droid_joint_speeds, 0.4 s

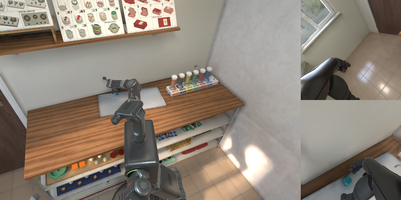R joints 78 96 -105 58 64 -61 118, 179 -871 876, 20 -18 -96, -70 -72 -1, 63, tips 15 8 124, 24 86 126, 6 85 126, -10 41 66, -22 40 59. L joints 118 66 -100 103 81 -71 38, 509 338 1111, 0 0 -100, -100 0 0, 96, tips 15 12 123, 21 -106 124, 4 -106 125, -13 -107 122, -28 -104 102. Torso joints 301. Base. Camera 40 565 2064, -11 -73 -68, -99 11 4

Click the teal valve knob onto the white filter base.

[-0.04, -0.01, -0.05, -0.07, 0.05, 0.08, 0.02, 0.34, 0.000, 0.000, 0.000, 0.000, 0.000, 0.000, 0.000, 0.000, 0.000, 0.000, 0.000, 0.000, 0.000, 0.000, 0.000, 0.00, 0.00, 0.00, 0.00, 0.00, 0.00, 0.00, 0.00, 0.000, 0.000, 0.000, 0.000, 0.000, 0.000, 0.000, 0.000, 0.000, 0.000, 0.000, 0.000, 0.000, 0.000, 0.000, 0.000, 0.000, 0.000, 0.000]
